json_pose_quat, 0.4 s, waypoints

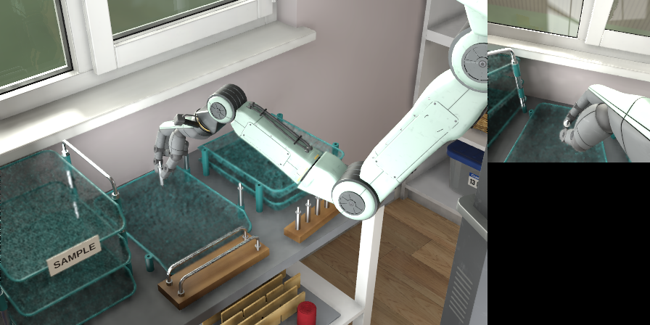R 554 492 148, -11 42 -90, 97 24 0, 1, tips 20 43 148, 22 71 150, 9 54 75, -14 51 67. Base. Camera -743 680 1032, 79 -24 -56, -31 -95 -3
{"arm": {"position": [0.554, 0.492, 0.148], "rotation": [0.175, -0.602, -0.767, -0.135], "gripper": 0.001, "thumb": [0.020, 0.043, 0.148], "index": [0.022, 0.071, 0.150], "middle": [0.009, 0.054, 0.075], "ring": [-0.014, 0.051, 0.067]}, "base": [0.000, 0.000, 0.000]}

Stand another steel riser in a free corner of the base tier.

{"arm": {"position": [0.572, 0.591, 0.145], "rotation": [0.178, -0.598, -0.769, -0.138], "gripper": 0.000, "thumb": [0.022, 0.053, 0.145], "index": [0.023, 0.062, 0.147], "middle": [0.008, 0.054, 0.076]}}
